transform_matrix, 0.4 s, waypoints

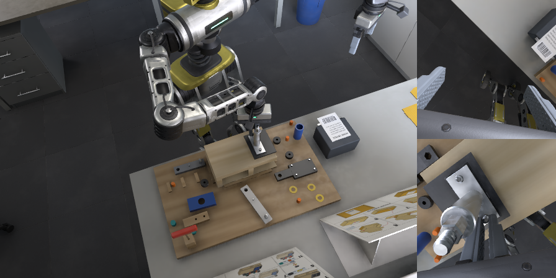R 379 -89 141, 8 -7 -99, -65 -76 0, 8. L 431 363 310, 1 0 -100, 17 -99 0, 110. Base. Camera 833 -533 1109, -47 27 -84, 62 78 -10
right matrix: 0.757 -0.649 0.079 0.379 -0.645 -0.761 -0.070 -0.089 0.106 0.002 -0.994 0.141; gripper: 0.008
left matrix: 0.985 0.170 0.008 0.431 0.170 -0.985 -0.001 0.363 0.008 0.002 -1.000 0.310; gripper: 0.110
base: 0.000 0.000 0.000

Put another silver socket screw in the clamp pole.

right matrix: 0.757 -0.648 0.081 0.380 -0.645 -0.761 -0.069 -0.089 0.107 0.000 -0.994 0.135; gripper: 0.006
